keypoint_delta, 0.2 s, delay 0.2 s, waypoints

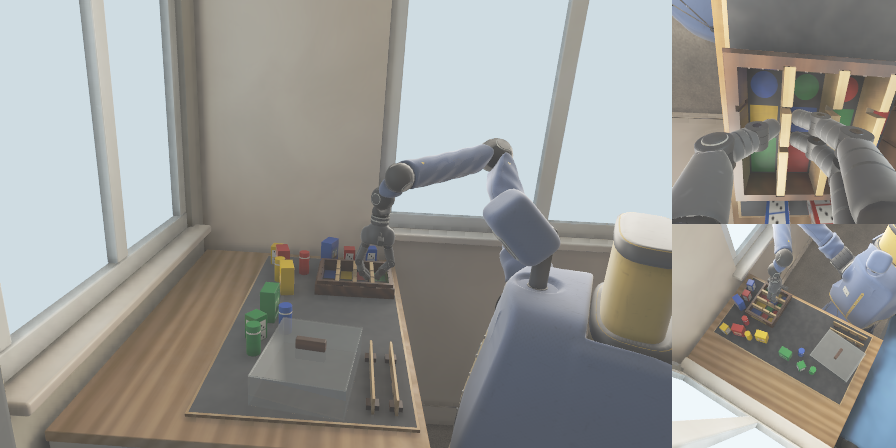R 151 615 1432, -6 100 1, -100 -6 4, 12, tips 0 -16 176, 15 18 178, -15 18 178. Base. Camera 672, 1 30 95, 100 -4 0

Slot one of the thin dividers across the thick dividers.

R500496500505500500495500500t500496500i500502500m500502500 B500500500
